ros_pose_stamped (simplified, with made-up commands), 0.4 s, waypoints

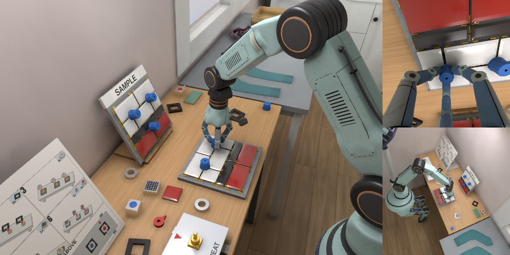R 417 -239 45, 0 0 -100, 63 78 0, 26, tips 0 -21 147, 18 10 148, -18 11 147. Base. Camera 174 550 732, 31 -73 -61, -92 -39 -1
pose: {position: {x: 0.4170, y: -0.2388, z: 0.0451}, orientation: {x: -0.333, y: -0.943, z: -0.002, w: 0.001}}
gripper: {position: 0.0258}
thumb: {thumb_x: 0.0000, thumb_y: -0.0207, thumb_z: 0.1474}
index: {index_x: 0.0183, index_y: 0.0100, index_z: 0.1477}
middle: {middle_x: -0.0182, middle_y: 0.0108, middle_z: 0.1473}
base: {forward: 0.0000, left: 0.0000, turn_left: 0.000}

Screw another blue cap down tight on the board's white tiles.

pose: {position: {x: 0.4169, y: -0.2384, z: 0.0443}, orientation: {x: -0.608, y: -0.794, z: -0.002, w: 0.005}}
gripper: {position: 0.0079}
thumb: {thumb_x: 0.0000, thumb_y: -0.0049, thumb_z: 0.1393}
index: {index_x: -0.0049, index_y: -0.0013, index_z: 0.1340}
middle: {middle_x: 0.0028, middle_y: -0.0029, middle_z: 0.1346}
